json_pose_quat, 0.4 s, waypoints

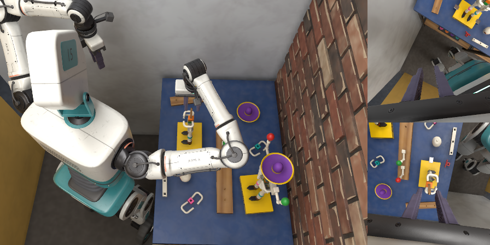R 377 -252 331, 1 1 -100, -48 88 0, 35. L 302 118 456, -1 0 -100, -39 -92 0, 30. Base. Camera -188 -535 1474, 38 22 -90, 51 -86 1
{"right": {"position": [0.377, -0.252, 0.331], "rotation": [0.008, -0.249, 0.969, 0.003], "gripper": 0.035}, "left": {"position": [0.302, 0.118, 0.456], "rotation": [0.002, 0.980, -0.201, -0.003], "gripper": 0.030}, "base": [0.000, 0.000, 0.000]}

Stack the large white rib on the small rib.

{"right": {"position": [0.390, -0.290, 0.378], "rotation": [0.024, -0.145, 0.989, 0.006]}}
